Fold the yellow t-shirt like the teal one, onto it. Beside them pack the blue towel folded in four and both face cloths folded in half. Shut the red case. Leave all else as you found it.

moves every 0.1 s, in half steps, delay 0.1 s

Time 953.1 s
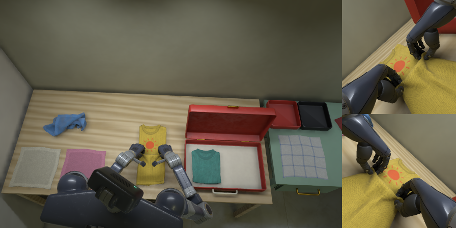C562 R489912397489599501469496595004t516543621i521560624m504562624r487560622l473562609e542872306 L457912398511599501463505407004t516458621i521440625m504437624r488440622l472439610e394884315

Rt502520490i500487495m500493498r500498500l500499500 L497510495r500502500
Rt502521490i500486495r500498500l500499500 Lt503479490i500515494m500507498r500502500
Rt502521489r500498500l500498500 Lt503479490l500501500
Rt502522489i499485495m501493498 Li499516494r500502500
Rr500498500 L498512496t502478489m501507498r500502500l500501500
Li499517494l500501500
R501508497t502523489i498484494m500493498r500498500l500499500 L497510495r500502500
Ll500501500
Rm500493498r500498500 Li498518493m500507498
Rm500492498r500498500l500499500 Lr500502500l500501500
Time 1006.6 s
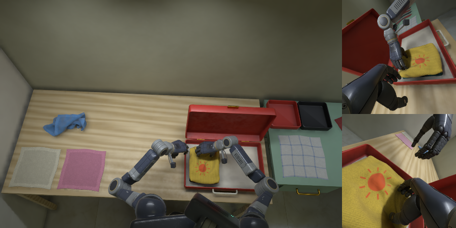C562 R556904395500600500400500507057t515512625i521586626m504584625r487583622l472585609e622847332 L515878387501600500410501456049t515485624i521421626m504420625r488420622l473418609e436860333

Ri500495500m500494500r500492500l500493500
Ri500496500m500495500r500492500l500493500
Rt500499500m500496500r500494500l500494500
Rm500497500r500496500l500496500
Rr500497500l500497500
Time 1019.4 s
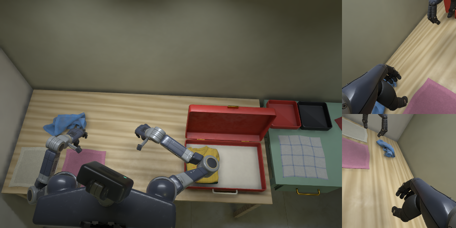C562 R457870409500600500428500570029t515525624i521569625m504569625r487570622l472572609e549837356 L372865401500600500462500407049t515485624i521421626m504420625r488420622l473418609e334862326

B510551510
B510545509
B508539508
B507531506
B505524505
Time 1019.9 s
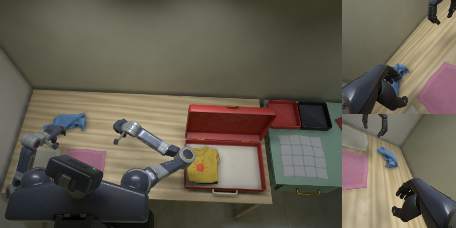C562 R427870416500600499426500567029t515525624i521569625m504569625r487570622l472572609e520837367 L343865404500600500466500406049t515485624i521421626m504420625r488420622l473418609e306862328

B503517503
B502509502
hold
hold
hold
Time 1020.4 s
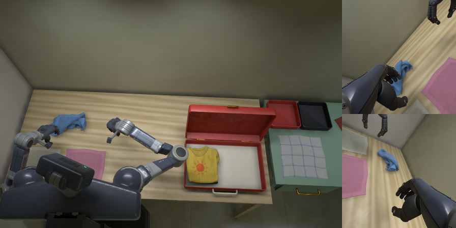C562 R421870417500600500425500566029t515525624i521569625m504569625r487570622l472572609e511837370 L336865405500600500466500406049t515485624i521421626m504420625r488420622l473418609e298862329

hold
hold
R485504509500502500500
R469512523
R452520535500504500500
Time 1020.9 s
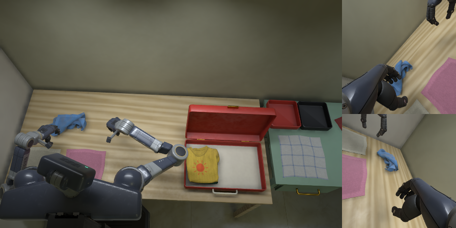C562 R419871419499600499426500567029t515525624i521569625m504569625r487570622l472572609e510837371 L337865405500600500466500406049t515485624i521421626m504420625r488420622l473418609e298862328

R442522542500506500500
R438524547502506499500
R438524547502506499500e440500548
R437524545502506499500e441498543
R440524546503506501500e436498538
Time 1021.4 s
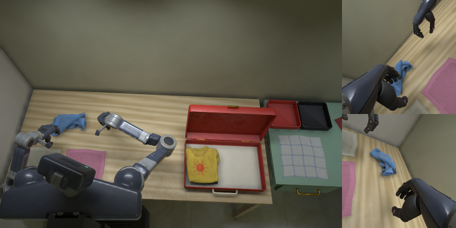C562 R403878431500600499429501570029t515525624i521569625m504569625r487570622l472572609e496838384 L337865405500600500466500406049t515485624i521421626m504420625r488420622l473418609e298863329

R438524547503506501500
R438524547501506502500
R440524546500506500500
R440522546502506499500
R445520543503506501500
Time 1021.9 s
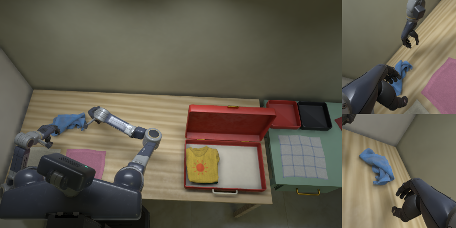C562 R385885445501600499433501574029t515525624i521569625m504569625r487570622l472572609e477838393 L337865405500600500466500406049t515485624i521421626m504420625r488420622l473418609e298862328

R451518538503506501500
R463514530e450494510
R474510521501502502500e464492508
R489504510501502502500
hold
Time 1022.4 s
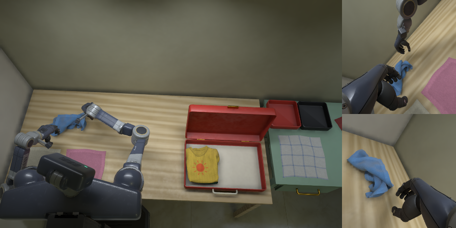C562 R374889453500600499436501577029t515525624i521569625m504569625r487570622l472572609e461836397 L336865405500600500466500406049t515485624i521421626m504420625r488420622l473418609e298863328

hold
hold
hold
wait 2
R504498498
hold
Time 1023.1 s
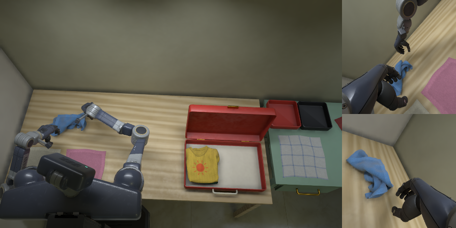C562 R374889453500600500436500577029t515525624i521569625m504569625r487570622l472572609e461836397 L337865405500600500466500406049t515485624i521421626m504420625r488420622l473418609e298863328

hold
hold
L492500517500494500500i500501500m500501500r500501500l500501500
L483500539500488500500m500501500r500503500l500503500
L474504558500484500500t500495500i500503500
L468510570500480500500t500497500i500503500m500503500r500503500
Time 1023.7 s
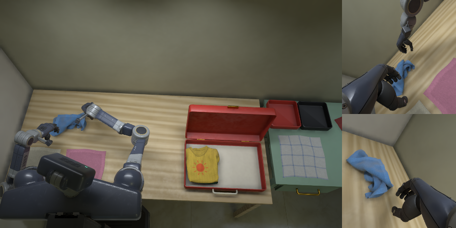C562 R374889453500600500436500577029t515525624i521569625m504569625r487570622l472572609e461836397 L335865409500600500471500404049t515485624i521422626m504421625r488421622l473419609e297862331

L466514573501478502500t500495500i500503500m500502500r500502500l500502500
L467518571503478501500t501489498i500507499m500504499r500503500l500503500e497486537
L470520569503476501500t500499500i500502500m500501500e499488536
L472522568503476501500t500494499i500505499m500503500r500504500l500503500e504490538
L476526566502476499500t499502501i500500501e507492539
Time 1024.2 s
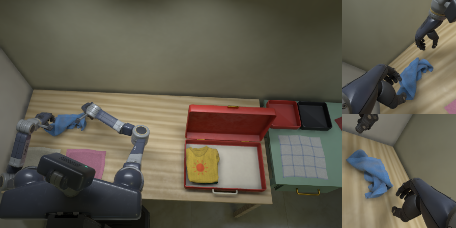C562 R374889453500600500436500577029t515525624i521569625m504569625r487570622l472572609e461836397 L325870429500600500490500400034t516476623i521428625m504425625r488425622l473423609e296858342

L477528564500476500500t500499500i500502500m500501500l500502500
L478532561501476502500t500494499i500505499m500502500
L479538558503476501500t500501500i500502499m500500501r500501500l500502500
L482546557503476501500t500497500i500502500m500501500
L485554553501476502500t500503501i500498501m500503500r500502500
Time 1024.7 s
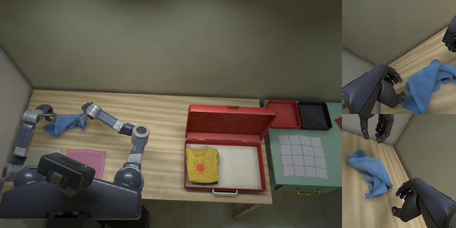C562 R374889453500600500436500577029t515525624i521569625m504569625r487570622l472572609e461836397 L318879447500600499513499401028t515473623i521433625m504427625r488428622l473426609e298857352

L487556548501478502500t500499500i500500501m500502499l500501500
L488552541502480499500t500502500i500499500m500503500
L492542530502484499500t500501500e515498522
L496530520503488501500
L500514509
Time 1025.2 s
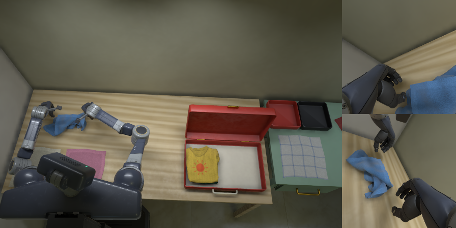C562 R374889453500600500436500577029t515525624i521569625m504569625r487570622l472572609e461836397 L314893460501600499531499405029t515475624i521431625m504430625r488430622l473428609e304857360

hold
hold
L501498497
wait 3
L505498497
hold
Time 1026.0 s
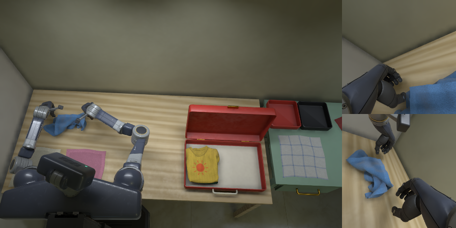C562 R374889453500600500436500577029t515525624i521569625m504569625r487570622l472572609e461836397 L314895461500600500534500406029t515475624i521431625m504431625r488430622l473428609e305857360

hold
L501496497
hold
L502498499496500500500t500501500m500499500
L508498503490502498500
L513500505485504496500t500502500i500499500m500499500r500499500l500499500
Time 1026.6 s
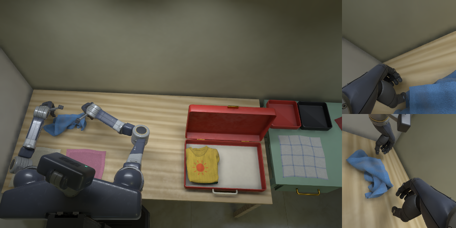C562 R374889453500600500436500577029t515525624i521569625m504569625r487570622l472572609e461836397 L314895461500600499534499406029t515475624i521431625m504431625r488430622l473428609e305857361

L518502505479508492500m500499500
L519502507474508492500i500498500m500498500r500498500l500498500
L518502505474508492500m500499500l500499500
L515504504474508492500t500501500i500498500m500499500r500498500l500499500
L512508503475508494500m500499500
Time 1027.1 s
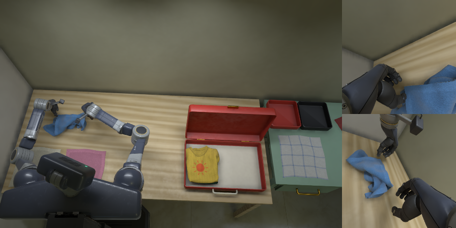C562 R374889453500600500436500577029t515525624i521569625m504569625r487570622l472572609e461836397 L318896462505598481528480406033t515477624i521429625m504429625r488429622l473426609e307850372

L512508501480508494500
L508508498488504497500
L507512497
L506516495500500500500
L506520493
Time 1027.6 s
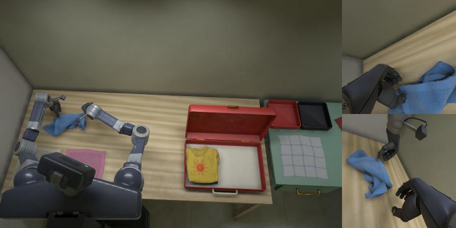C562 R374889453500600500436500577029t515525624i521569625m504569625r487570622l472572609e461836397 L321899463508593463521462410035t515478624i521428625m504428625r488427622l473426609e312844379

L503520492500500500500
L503518492
L502512495
L502506495
hold
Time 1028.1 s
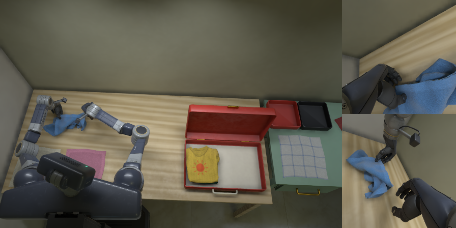C562 R374889453500600500436500577029t515525624i521569625m504569625r487570622l472572609e461836397 L322904461509593463521462410035t515478624i521428625m504428625r488427622l473426609e313847378

hold
hold
L503498497t500498500i500501500m500501500r500506500l500505500
L502498495t501492499i500504499m500502499
L501496493t500499500i500501500m500501500
L504496494t501491498i500505499m500503499r500502500l500502500
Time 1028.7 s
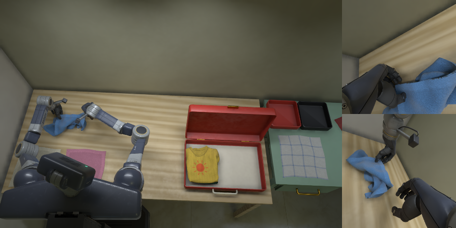C562 R374889453500600500436500577029t515525624i521569625m504569625r487570622l472572609e461836397 L322905461509593463521462410029t515474624i521430625m504429625r488432622l473430609e312847378

L504496494t500500501i500501501m500502501
L504496494t500499501i500503501m500504501r500503500l500503500
L504496494t499500501i500503500m500504500
L504496494t500496501i500506500m500506500r500504500l500504500
L501496493t500496500i500506500m500506500
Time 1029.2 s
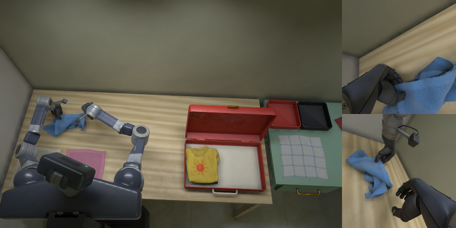C562 R374889453500600500436500577029t515525624i521569625m504569625r487570622l472572609e461836397 L322904460509593463521462410022t515471624i521434625m504434625r488436622l473434610e312848377

L501496493t501489497i500506499m500503499r500504500l500505500
L502496495t502477491i499513496m500507497r500506500l500506500
L502496495t503471487i499516494m500509496
L504496494e494494501
L504496494e496496500
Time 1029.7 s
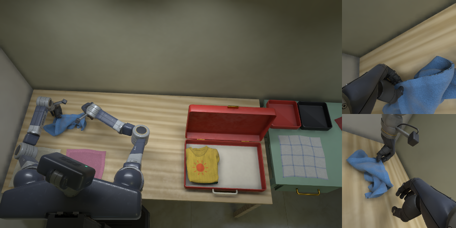C562 R374889453500600500436500577029t515525624i521569625m504569625r487570622l472572609e461836397 L322904459509593463521462410001t516458621i520442624m504442624r488443622l472441610e311849376

L502496495t503478490i500514495m501506498r500502500l500501500
L501496493m501507498l500502500
Lt503478489i499515494r500502500
L503498497t502477489i499516494m500509497r500502500l500502500
hold
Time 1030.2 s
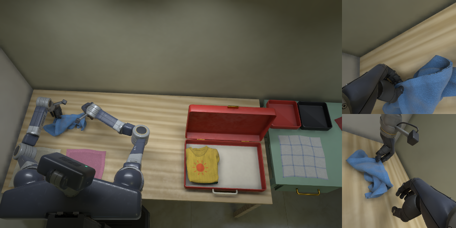C562 R374889453500600500436500577029t515525624i521569625m504569625r487570622l472572609e461836397 L322903458509593463521462410001t516457622i520442625m505441624r488445622l472443610e310849375

Ll500502500
Lt502476488i499517493m500509496r500501500
hold
Li498518493
Lt502476488r500501499l500501500
hold
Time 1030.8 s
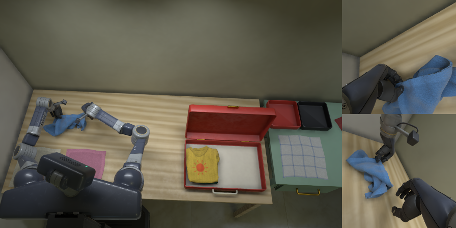C562 R374889453500600500436500577029t515525624i521569625m504569625r487570622l472572609e461836397 L322904458509593463521462410000t517457622i522442625m503444624r488447622l472445610e310849375

Lt502475488m501508497r500501500
R504498498t500499500i500501500m500501500l500501500 L501496497
R510496493503498501500 L503484497505502502500i500519492
R518494487503496503500t500498500i500502500m500502500r500502500l500502500 L503468497512504501500t502475487r500501500l500501500
R527492483505494506500 L505454496516508501500m501508497
R533488480508492507500t500497500i500503500m500503500r500503500l500503500 L505442496520510504500t501475487
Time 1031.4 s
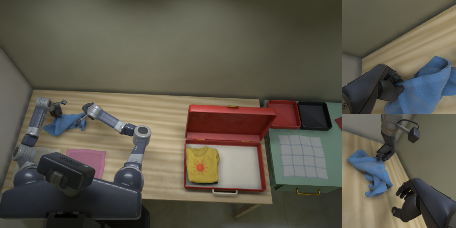C562 R376889452499600501435499576032t515524624i521570625m504570625r487571622l472573609e464837396 L322900458508594467520466408000t518456622i523442626m503446624r488449622l472446610e308849373

R532488479508492507500m500502500l500502500 L506438495521508503500i496520492r500501500
R530490479508492507500t500497500i500503500m500503500r500502500l500503500 L506440495521508503500m501506497l500501500e479498479
R529490482508492507500 L505440496521510503500
R528490480507492506500t500498500i500502500m500502500r500502500l500502500 L505440496521510503500t501474487
R526490481505494506500 L506440493519510502500
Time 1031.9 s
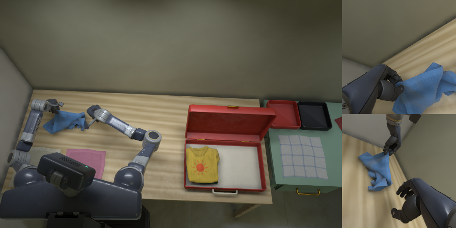C562 R384886448492599509430488570039t515520624i521574625m504574625r487574622l472577609e478841391 L323885458502599486512486402000t518456622i522441626m504448624r488450622l472448610e303850366

R525490482506494508500t500498500i500502500m500502500r501502500l500502500e535508481 L509442491518510501500
R523490483506492508500i500501500m500501500 L510442489517510499500i498522491r500501500
R521490484506492508500t500498500i500502500m500502500r500502500l500502500 L511442486517512499500
R520488482506494508500i500501500m500501500 L514442483518512501500l500501500
R520488482506494508500t501498500i500502500m500502500r500502500l500502500 L516444482516512501500i493521491e487496486
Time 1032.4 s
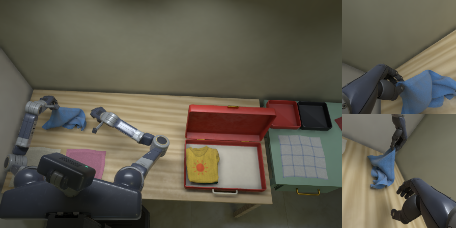C562 R390883444484598514427479564044t514518624i521576626m504576625r488577622l472579609e488844385 L325869456501600503502503400000t520455622i527441626m504448624r488451622l472448610e300851362

R519488484508492507500i500501500 L516444482515510500500e488494488
R517490485508492507500t500498500i500502500m500502500r500502500 L516444482517510499500m500505498e490496489
R517490483506494508500 L516444482517512499500
R515488484506494508500t500498500l500501500 L516442482517512499500i496522491
R516488486506494508500t500499500 L514442483517510499500
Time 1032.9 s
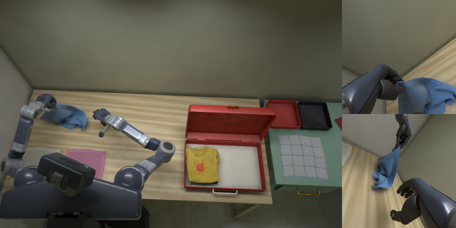C562 R394880440476595519425469558048t515515624i521579625m504579625r488579622l472581609e495847378 L329854452502598519492519402000t518454622i523441627m504449623r488451622l472449610e297851358

R514488487506494508500 L513444485514510498500
R514488487505494506500 L513444485514510498500
R514488487503494507500 L513444485514510498500
R512488488504494509500 L515444484514510496500e491486500
R511488486506494508500 L514444487514510496500e490484502
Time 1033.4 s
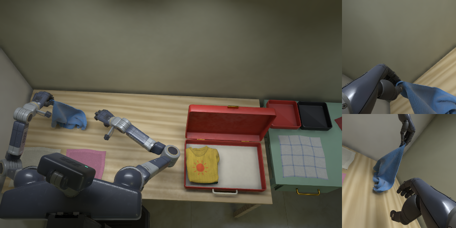C562 R398877437468592522424461552050t515514624i521579625m504579625r487580622l472582609e501848373 L333838449506594533483534407000t517453622i517440626m503450623r488451622l472449610e295849357

R511488486506494508500 L514442487514508498500e494488505
R510488489503494507500 L514444487514508498500e494488505
R508488490503494507500 L514448487512510497500
R507490490505496506500e511494490 L510456489510508498500
R506492493504496505500 L509464491510506498500
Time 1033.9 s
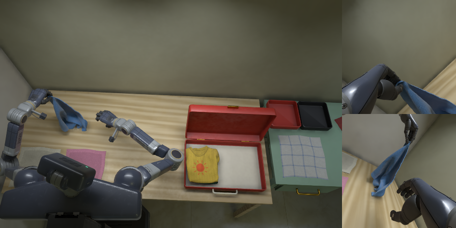C562 R400874434460588524424453546050t515514624i521579625m504579625r487580622l472582609e505848368 L337823446512589544477545414000t517453622i517440627m503450623r488451622l472449610e293846357

R504494494502498504500 L507474492508504498500
L505486496504502498500
hold
hold
hold
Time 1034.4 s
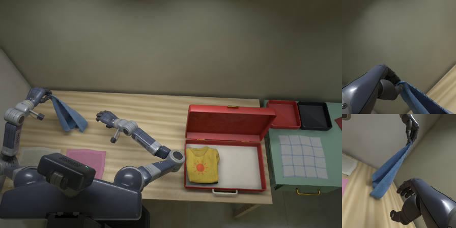C562 R400873433457587525425450544050t515514624i521579625m504579625r487580622l472582609e507847367 L338818446515587548475550417000t517453622i517440627m503450623r488451622l472449610e293844358

hold
hold
hold
hold
hold
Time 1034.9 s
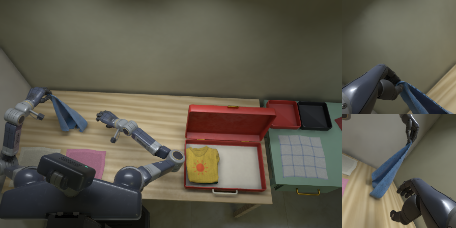C562 R400873433457587525425450544050t515514624i521579625m504579625r487580622l472582609e507847367 L338818446515587548475550417000t517453622i517440627m503450623r488451622l472449610e293844358

hold
hold
hold
hold
hold
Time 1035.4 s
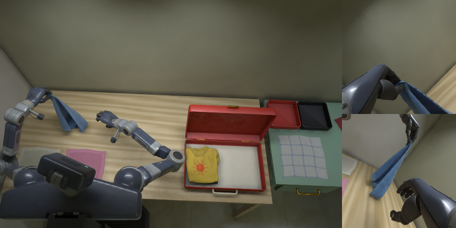C562 R400873433457587525425450544050t515514624i521579625m504579625r487580622l472582609e507847367 L338818446515587548475550417000t517453622i517440627m503450623r488451622l472449610e293844358

hold
hold
hold
hold
hold
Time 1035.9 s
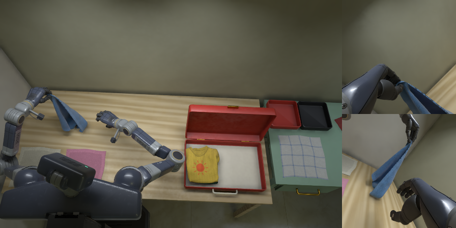C562 R400873433457587525425450544050t515514624i521579625m504579625r487580622l472582609e507847367 L338818446515587548475550417000t517453622i517440627m503450623r488451622l472449610e293844358

hold
hold
hold
hold
hold
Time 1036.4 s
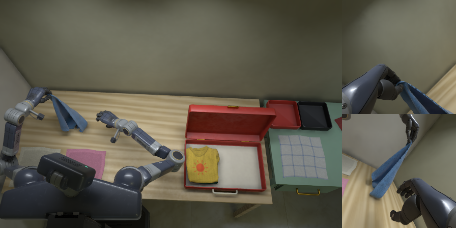C562 R400873433457587525425450544050t515514624i521579625m504579625r487580622l472582609e507847367 L338818446515587548475550417000t517453622i517440627m503450623r488451622l472449610e293844358

hold
hold
hold
hold
hold
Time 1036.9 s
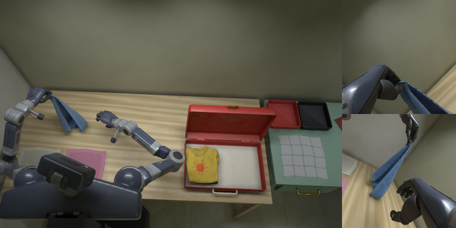C562 R400873433457587525425450544050t515514624i521579625m504579625r487580622l472582609e507847367 L338818446515587548475550417000t517453622i517440627m503450623r488451622l472449610e293844358

hold
hold
hold
hold
hold
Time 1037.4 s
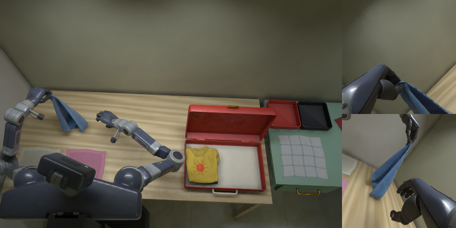C562 R400873433457587525425450544050t515514624i521579625m504579625r487580622l472582609e507847367 L338818446515587548475550417000t517453622i517440627m503450623r488451622l472449610e293844358

hold
hold
hold
hold
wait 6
R511494495501498502500 L502482495502506499500
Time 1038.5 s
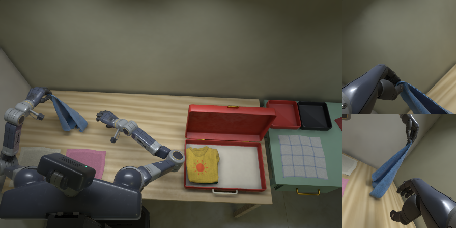C562 R400873433457587525425450544050t515514624i521579625m504579625r487580622l472582609e507847367 L338818446515587548475550417000t517453622i517440627m503450623r488451622l472449610e293844358

R523490492502498504500t500499500i500501500m500501500r500501500l501501500 L506464493502512499500
R533486487504498505500 L510448493504516498500
R541486483505496506500t500498500i500502500m500501500r500502500l500501500 L514438491505520497500
R542484485503496507500t500499500i500501500m500501500l500501500 L514434491505520497500
R540482486503496507500t500499500i500501500m500501500l500501500 L514436491505522497500
